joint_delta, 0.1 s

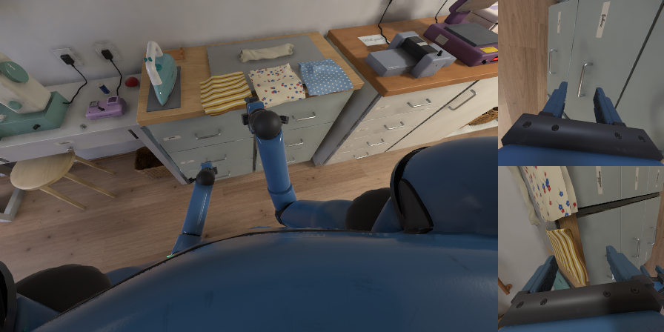R joints -16 13 137 -13 -96 -82, 561 -130 892, 82 1 -58, -58 0 -82, 90. L joints -20 -1 92 -16 -53 -65, 557 98 552, 67 0 -75, 75 0 67, 50. Torso joints 447. Base. Camera 93 -15 1355, 47 -11 -88, -23 -97 0

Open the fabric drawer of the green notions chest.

R500517505499478495500 L500500505501496498500 T489 B500500500
